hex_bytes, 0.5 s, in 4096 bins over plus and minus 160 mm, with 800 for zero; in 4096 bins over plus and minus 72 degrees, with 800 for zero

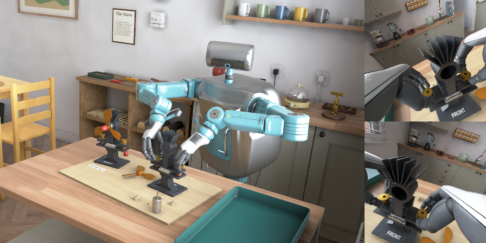R -56 579 1423, 31 91 -27, -67 1 -75, 25, tips 14 27 124, 21 68 125, 3 66 124. L 37 577 1354, -29 94 18, 54 0 84, 24, tips 16 -28 124, 21 -67 125, 4 -67 125. Base. Camera 707, 2 29 96, 100 -7 0

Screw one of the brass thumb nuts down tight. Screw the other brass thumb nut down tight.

7FE8047FB97D8014C9CDC80C8338068007BF80080C7D681080280C7FF911803504CFC7EF7D88008018348017FF831801800800800
